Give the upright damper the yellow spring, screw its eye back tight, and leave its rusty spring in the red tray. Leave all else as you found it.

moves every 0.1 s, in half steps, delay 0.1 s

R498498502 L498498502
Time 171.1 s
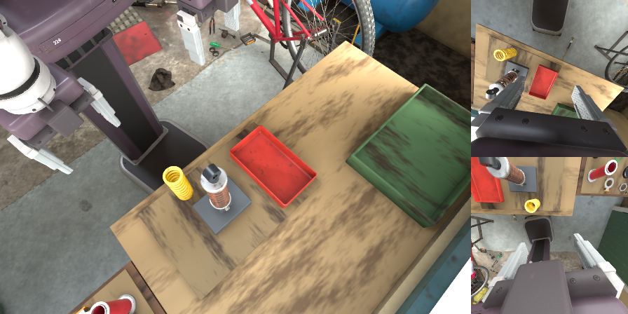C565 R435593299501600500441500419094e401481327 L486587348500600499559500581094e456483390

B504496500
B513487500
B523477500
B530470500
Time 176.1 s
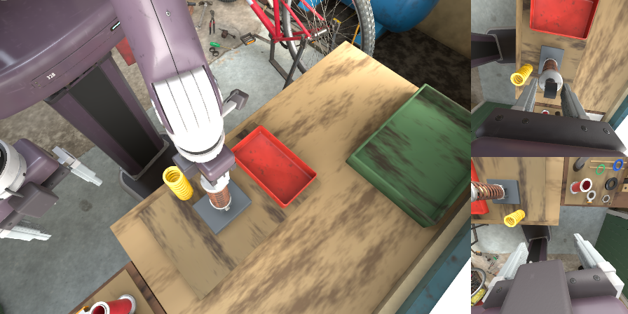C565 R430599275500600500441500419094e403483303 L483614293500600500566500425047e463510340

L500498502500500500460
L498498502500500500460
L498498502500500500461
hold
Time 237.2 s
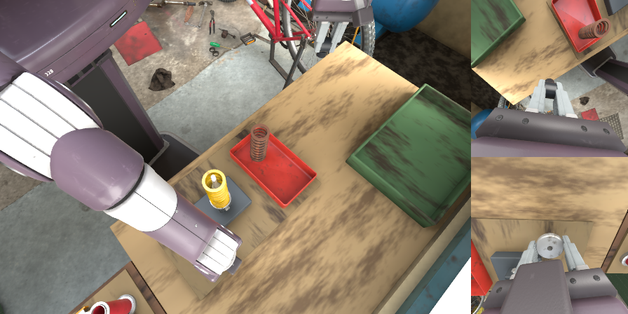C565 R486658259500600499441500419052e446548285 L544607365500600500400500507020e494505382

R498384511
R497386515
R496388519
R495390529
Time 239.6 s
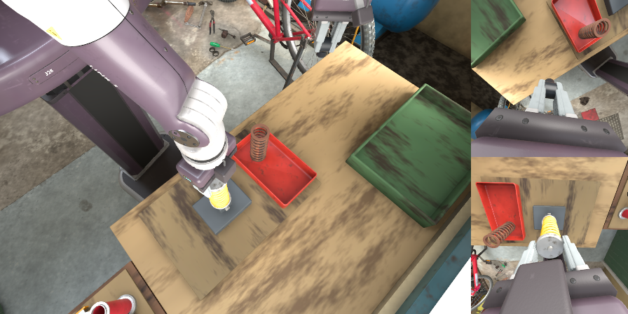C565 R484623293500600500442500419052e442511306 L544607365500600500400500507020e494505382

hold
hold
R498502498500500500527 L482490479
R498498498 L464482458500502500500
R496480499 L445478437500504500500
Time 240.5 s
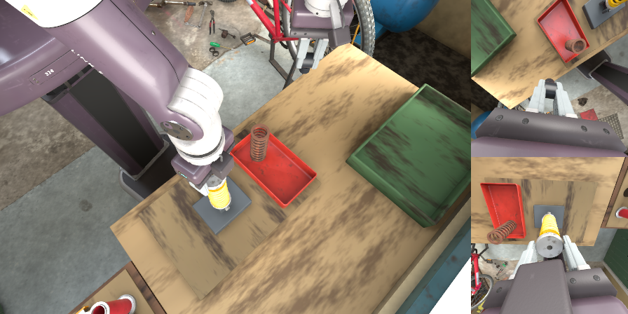C565 R481616292500600500442500419079e437503307 L528602346501600500401501510020e483498372

R403480480 L427492414498508500500
R394486479 L427496414498508500500
R392488480 L427500416498506500500
R392490480 L427506418498506500500
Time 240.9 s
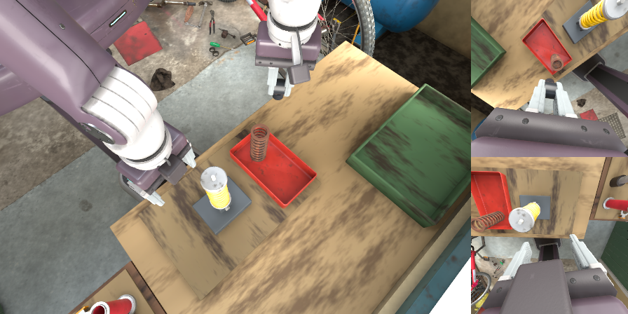C565 R461612288501600500442501419079e425494304 L512601327500600500401500516020e474498362

R392492480 L429508418498506502500
R395494481 L429512416500508502500
R403496482 L429514416
R422496486 L432518419498506500500
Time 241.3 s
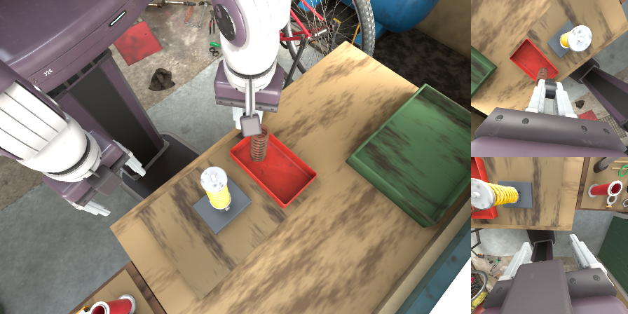C565 R438610284501600500442501419079e413489301 L497604309500600501402500520020e467503351

R443496490 L437522425
R469498498 L450520440498504500500
L466514460
L482508481
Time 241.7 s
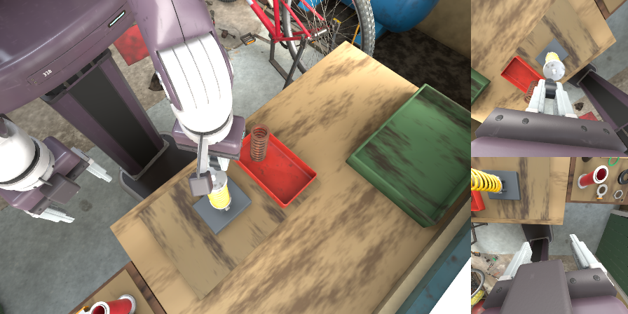C565 R428610282501600500442500419079e409488300 L485608294500600501403500523020e462509343

hold
hold
hold
hold
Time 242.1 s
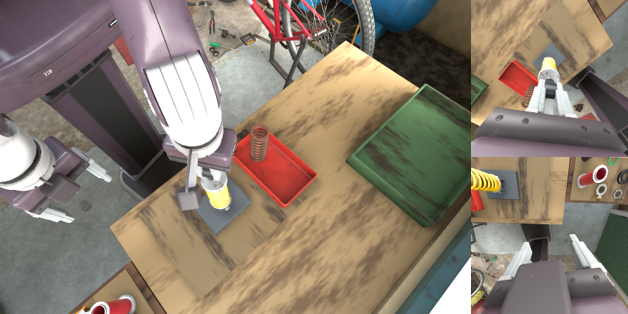C565 R428610282500600500442500419079e409488300 L483609293500600500403500523020e462509343

hold
hold
R500498502 L501498504
R501498504 L501498506
R501498504
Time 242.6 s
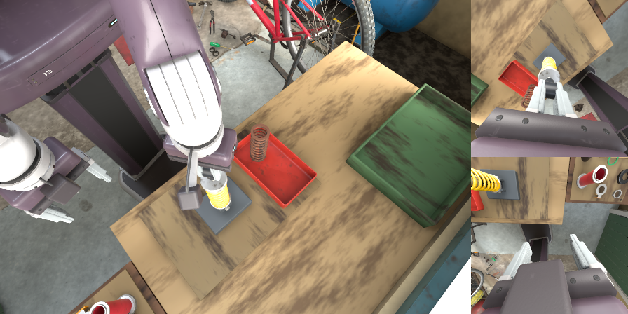C565 R429610282500600500442500419079e409488300 L483609293500600500403500523020e462509343

L501496504
hold
hold
L498506500
L498514500
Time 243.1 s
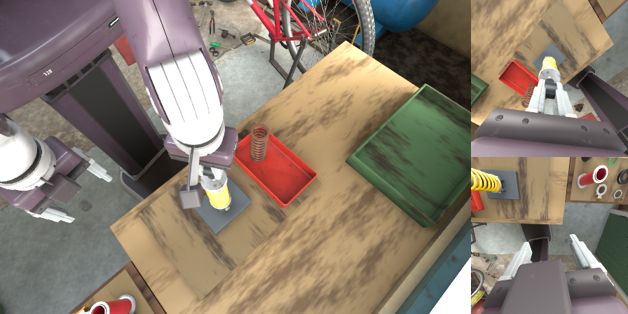C565 R429610282500600500442500419079e409488300 L484609293500600500403500523020e462510342

L500516502
L501514504
hold
L499502504
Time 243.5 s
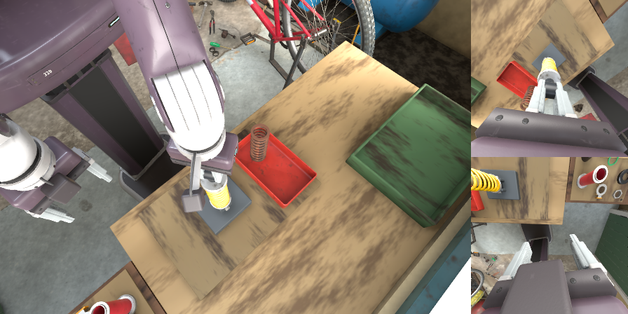C565 R428610282500600500442500419079e409488300 L483613293500600500403500523020e462511342

hold
hold
L500502502500548500500
L500502502500598500500
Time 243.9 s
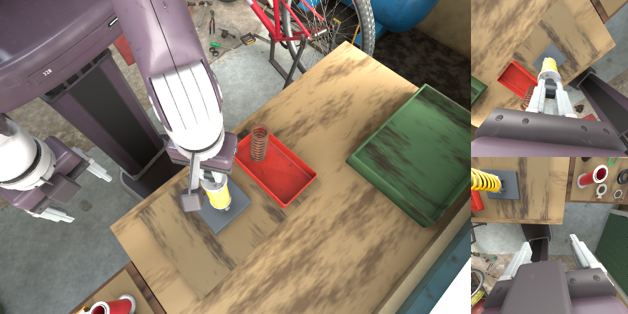C565 R429610282500600500442500419079e409488300 L483613293500600500407500537020e462511342

L500502502500616500500
L500502502500616502500
L500502502500616502500
L500502502500616502500
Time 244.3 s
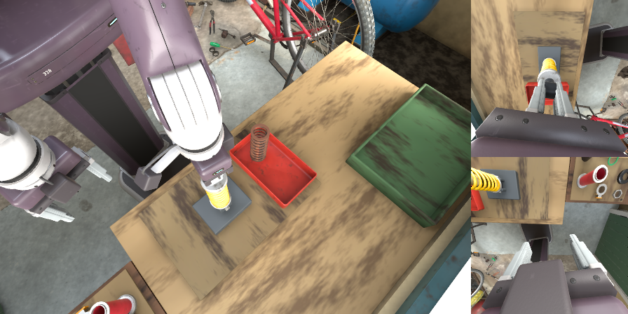C565 R428610282500600500442500419079e409488300 L483613293500600500468501595020e462511342

L500500502500614502500
L500500502500610502500
L500500502500610502500
L500500502500610502500
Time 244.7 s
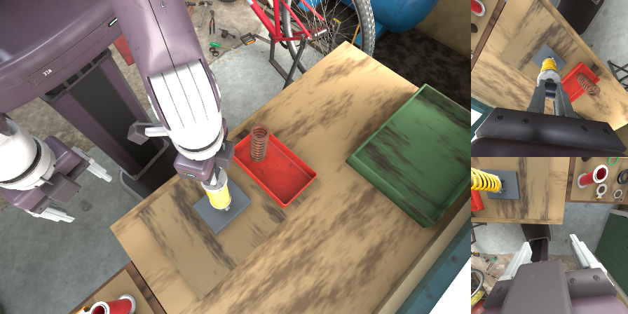C565 R429610282500600500442500419079e409488300 L483613293501600499549500587020e462511342

L500498502500610502500
L500498502502610502500
L500498500502610502500
L500498500502608502500
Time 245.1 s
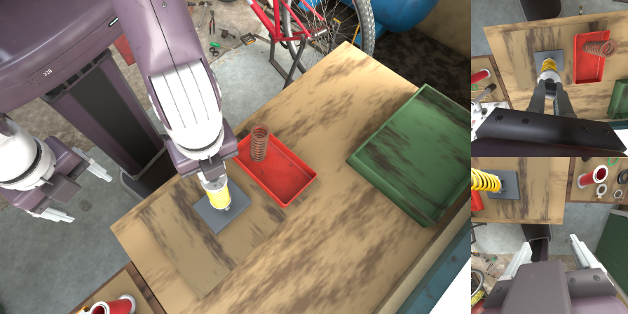C565 R429610282500600500442500419079e409488300 L483613293500600499597500524020e462511342

L500496500500608502500
L500496500500610500500
L500496500500610500500
L500496500500610502500
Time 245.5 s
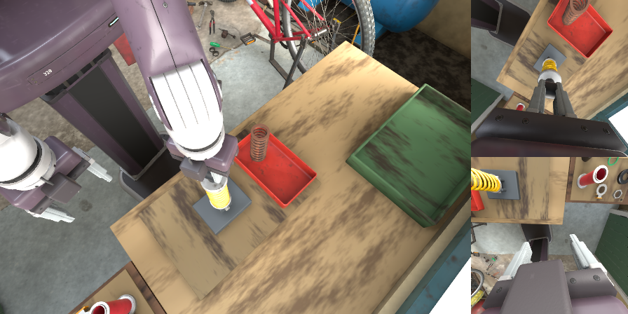C565 R429610282500600500442500419079e409488300 L484613293500600499584499446020e462511342

L500496500500610502500
L498494500500610502500
L498494500500610502500
L498494500500608502500
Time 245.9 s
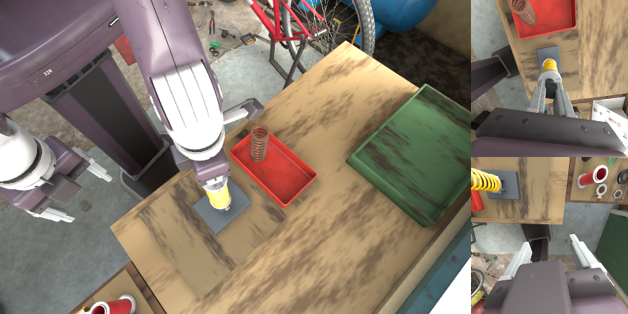C565 R429610282500600500442500419079e409488300 L484613293500600499517499401020e462511342

L498494502500608502500
L498492502500608502500
L498492502500608502500
L498492502500602502500
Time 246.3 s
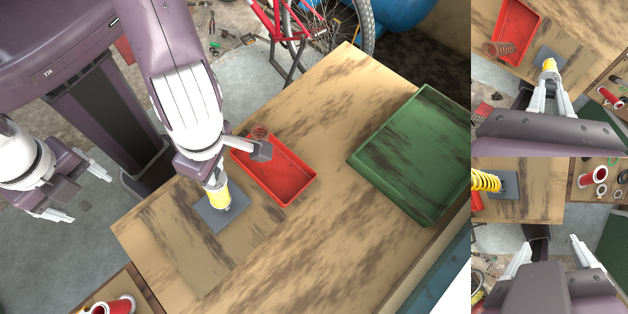C565 R429610282500600500442500419079e409488300 L484613293500600499448499414020e462511342

L498492502502564502500
hold
hold
L498492502500500500500
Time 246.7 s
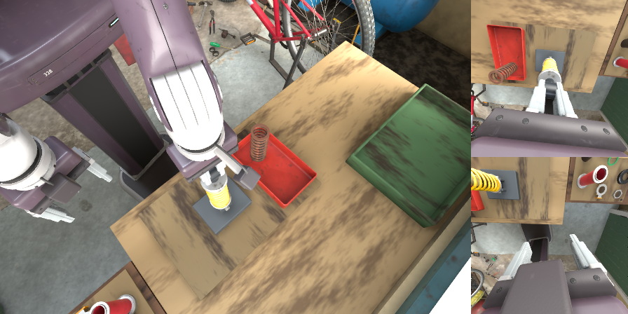C565 R429610282500600500442500419079e409488300 L484613293500600499420500440020e462511342

hold
hold
L498492502500500500527
hold
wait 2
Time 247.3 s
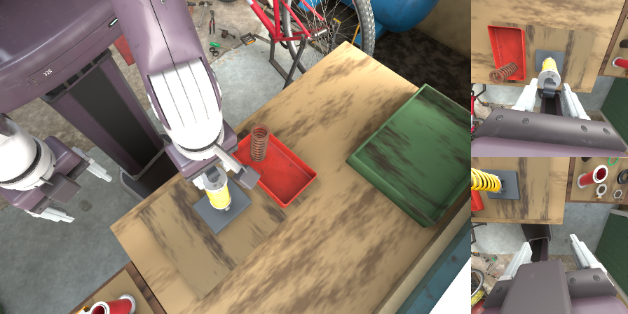C565 R428610282500600500442500419079e409488300 L483612292500600499420500440047e462511342

L501502504502492500500
L501500504502452500500
L499500504500410500500
L499498504500392500500
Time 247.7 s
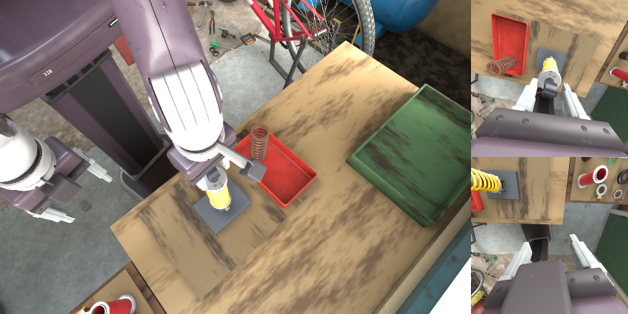C565 R429610282500600500442500419079e409488300 L484612292500600500437500422047e462511342

L499498504500388500500
L501498504500386498500
L500500502500386498500
L498500502500388500500
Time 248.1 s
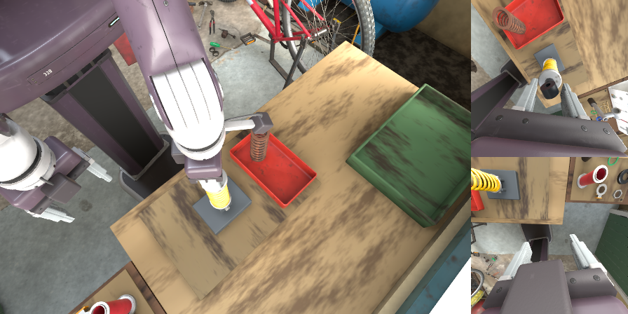C565 R429610282500600500442500419079e409488300 L484612293500600500527500404047e462511342

L498500502500388500500
L498498502502386500500
L498498502502386500500
L499498504500388498500
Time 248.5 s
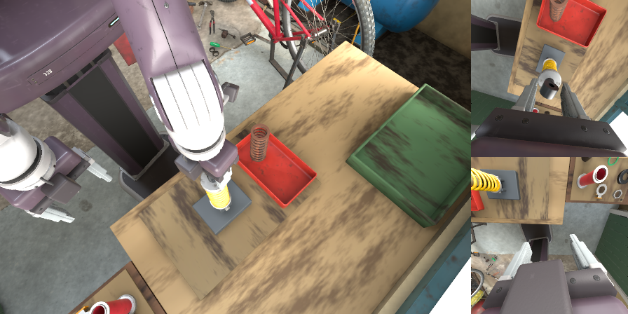C565 R429610282500600500442500419079e409488300 L484612293500600500591500458047e462511342

L499498504500388498500
L498498502500386500500
L500500502500386500500
L500500502500388500500
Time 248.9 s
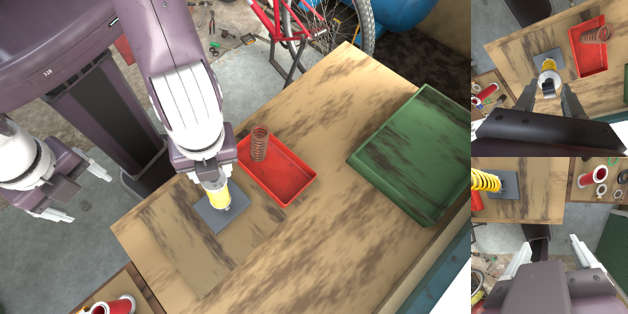C565 R429610282500600500442500419079e409488300 L484613293500600500591500541047e462511342

L500498502500388498500
L498498502500386498500
L498498502500386500500
L499498504500388500500
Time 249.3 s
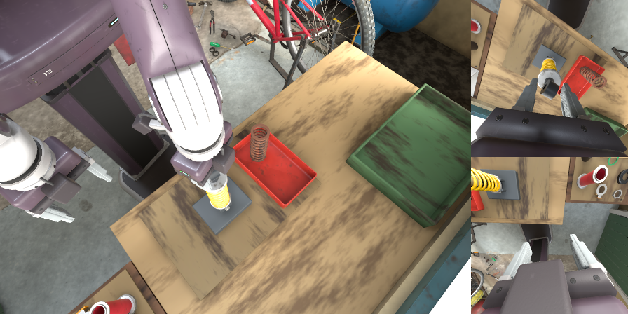C565 R429610282500600500442500419079e409488300 L484613293500600500539500592047e462511342

L501500504500388500500
L500500502500388498500
L498498502500394498460
L498498502500434500460
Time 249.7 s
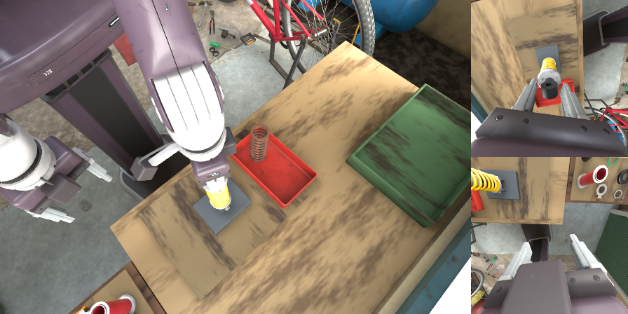C565 R429610282500600500442500419079e409488300 L484613293500600500449500586035e462511342

L498498502500478500465
hold
L500498502500508500500
L500498502498548500500
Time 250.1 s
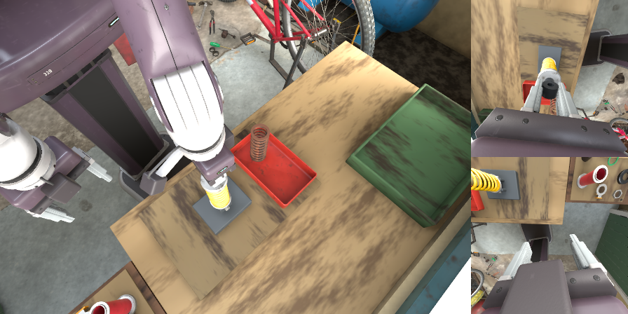C565 R429610282500600500442500419079e409488300 L484613293500600500442500581029e462512342

L500498502498590500500
L498498502500610500500
L498498502500612500500
L498498502500612502500
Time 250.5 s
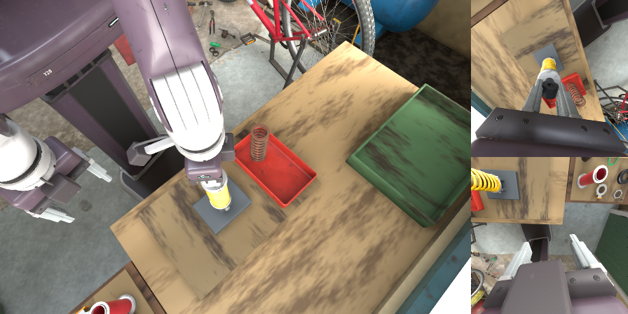C565 R429610282500600500442500419079e409488300 L484613293500600500514500599029e462511342

L498498502500614502500
L499498504500614502500
L499498504500614502500
L499498504500612502500
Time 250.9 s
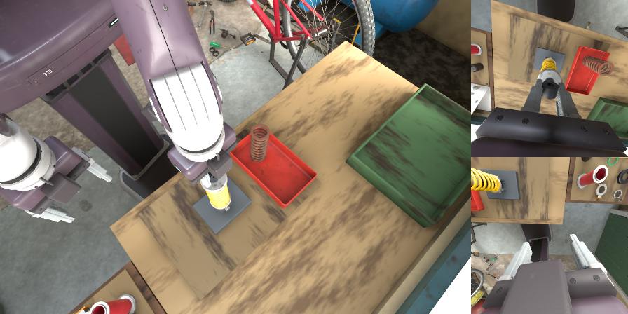C565 R429610282500600500442500419079e409488300 L484613293500600500584500554029e462511342

L499498504500612502500
L501498504500614502500
L501498504500614502500
L501498504500612502500
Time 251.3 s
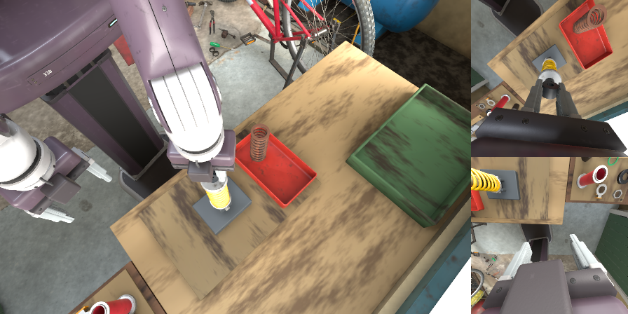C565 R428610282500600500442500419079e409488300 L483613293501600500596500472029e462512342

L501498504498612502500
L501498504500614502500
L501498504500614502500
L501498504500612502500
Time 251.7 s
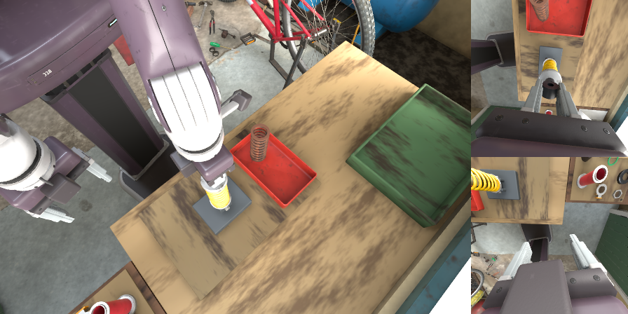C565 R429610282500600500442500419079e409488300 L483613293500600500542500409029e462511342

L501498504500612502500
L503498504500614502500
L503498504500614502500
L503498504500612502500
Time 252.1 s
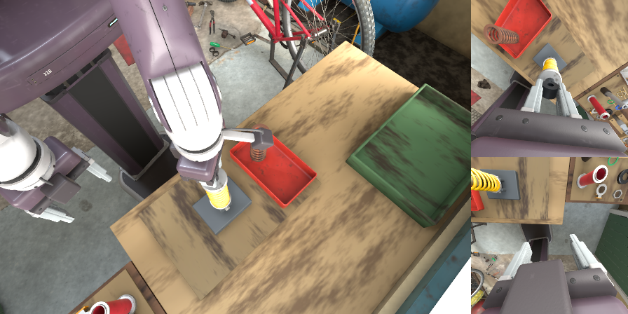C565 R428610282500600500442500419079e409488300 L483613293500600500469500405029e462512342

L502498502500604500500
L502498502498566500500
L500498502498524500500
hold
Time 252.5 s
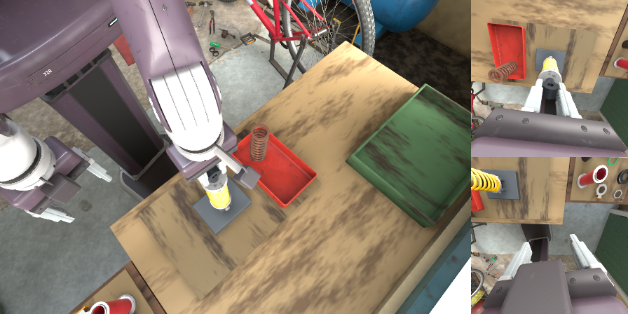C565 R429610282500600500442500419079e409488300 L483613293500600500420500440029e462512342

hold
L500498502500500500518
hold
hold
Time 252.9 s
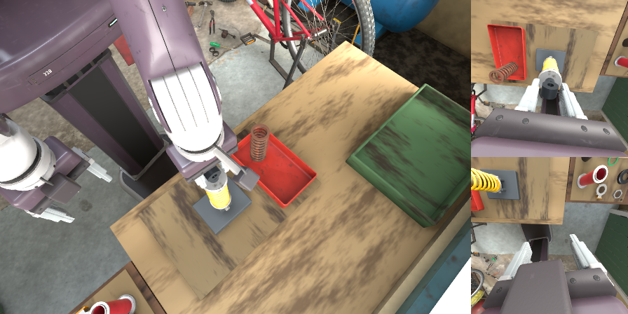C565 R429610282500600500442500419079e409488300 L484613293500600500420501441047e462512341

hold
L500498502498474500500
L500498502500428500500
L499498504500398500500
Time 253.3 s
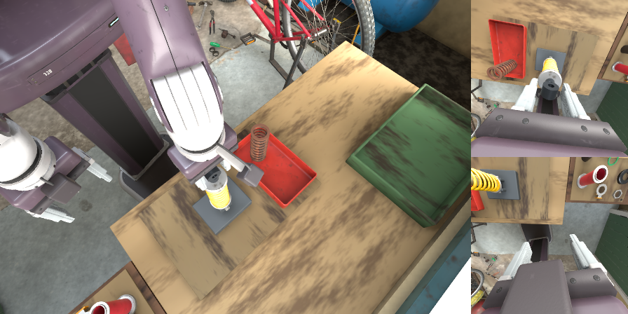C565 R429610282500600500442500419079e409488300 L484613293500600500437500422047e462512342

L498498502500388498500
L498498502500386498500
L498498502500386500500
L499498504500388500500
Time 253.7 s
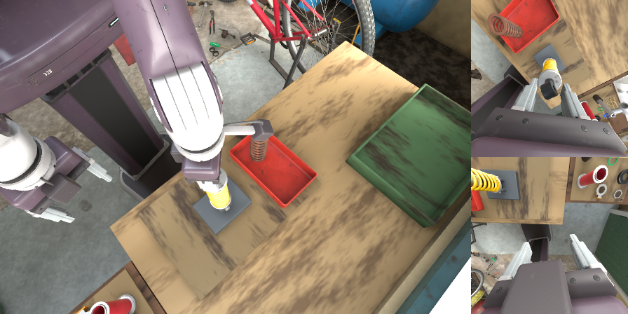C565 R429610282500600500442500419079e409488300 L484613293500600500517500401047e462512342

L500498502500388500500
L498498502500386500500
L498498502502386500500
L498498502502388500500
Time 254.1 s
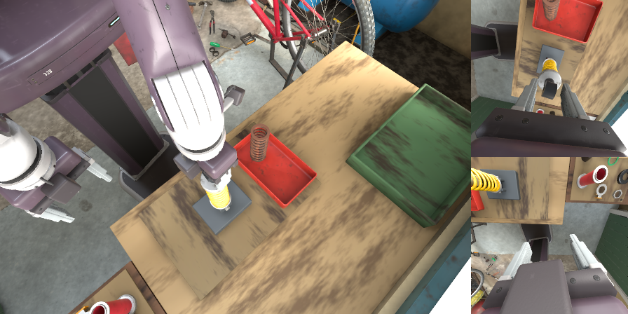C565 R429610282500600500442500419079e409488300 L484613293500600500586500448047e462512342

L500500502500388498500
L500500502500388498500
L499498504500386500500
L499496504500386500500
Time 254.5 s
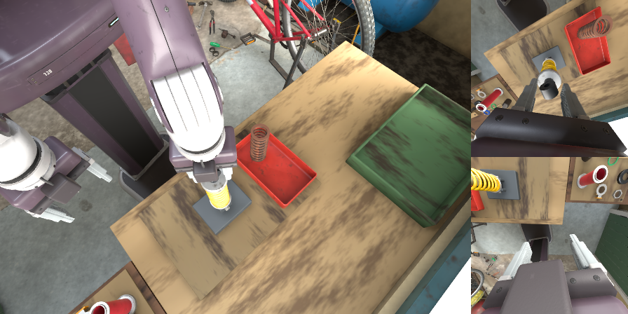C565 R429610282500600500442500419079e409488300 L484613293500600500595500531047e462512342

L498498502500388498500
L498498502500388498500
L498498502500386500500
L500498502500386500500
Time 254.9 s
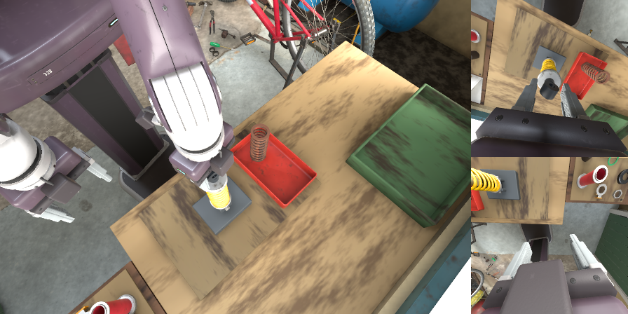C565 R429610282500600500442500419079e409488300 L484613293500600500539500592047e462512342

L500498502500388500500
L501498504500388498500
L499498504500388498500
L498498502500412500460
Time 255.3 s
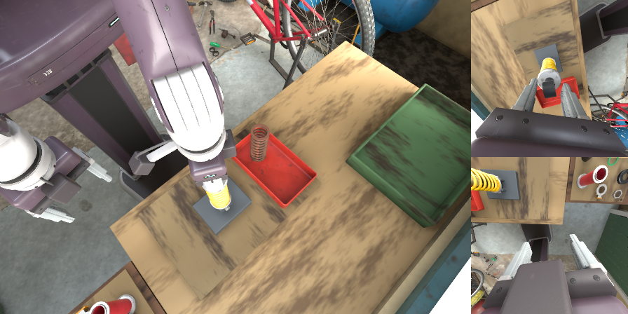C565 R429610282500600500442500419079e409488300 L484613293500600500456500590047e462512342

L498498502500458500460
L500498502500490500460
L500498502498500500480
hold
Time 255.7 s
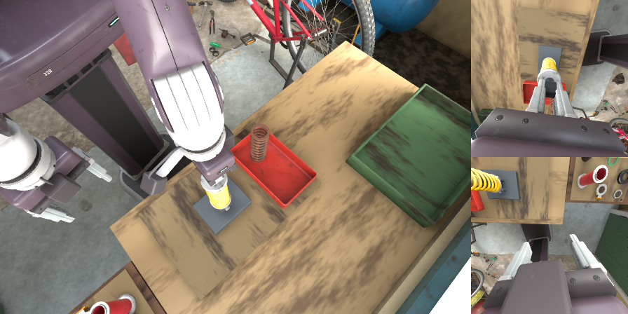C565 R429610282500600500442500419079e409488300 L484613293500600500440500580020e462512342

hold
L498498502500526500500
L498500502500572500500
L498500502500602500500
